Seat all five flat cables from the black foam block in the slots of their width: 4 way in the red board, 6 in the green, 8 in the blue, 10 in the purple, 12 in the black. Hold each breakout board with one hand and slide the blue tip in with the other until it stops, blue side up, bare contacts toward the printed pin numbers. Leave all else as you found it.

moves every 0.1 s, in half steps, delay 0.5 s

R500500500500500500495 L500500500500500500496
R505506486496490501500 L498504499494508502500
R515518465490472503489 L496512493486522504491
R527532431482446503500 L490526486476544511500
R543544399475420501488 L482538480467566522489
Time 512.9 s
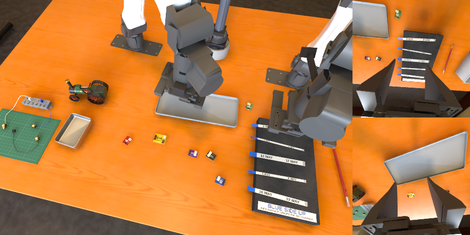C560 R509631350500600503596501471075 L568618318500600502595501469075

R549550377470404496500 L478546473460580529500
R548554366468398490489 L478550467460584536490
R547554367469398486500 L478552467464586541500
R552554372472396481495 L477552469469586546490
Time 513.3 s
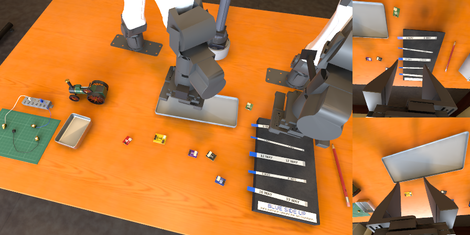C560 R511634345499600498599501486059 L567620316497600495590501457062

R544548386480410481500 L478556473478586549500
R528540414487432483500 L477558475487586551494
R515528448493458489500 L475554478493580550500
R504518478 L474550480500570544500
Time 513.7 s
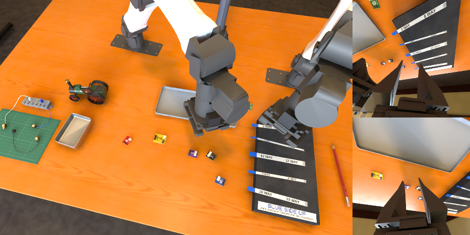C560 R519643322511598481588499547036 L563630311469593481556501417041

R502512493502492499500 L474536487501552533500
L472518489499532521500
L478506494
L488502495499504504500
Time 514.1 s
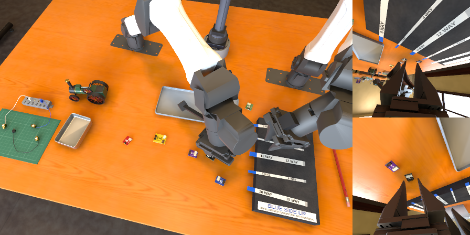C560 R526649306531593480557498582031 L559640306435576498504501400025

hold
hold
R507502504501498498500 L495500497
R514496506499498496500 L498500499498500501500
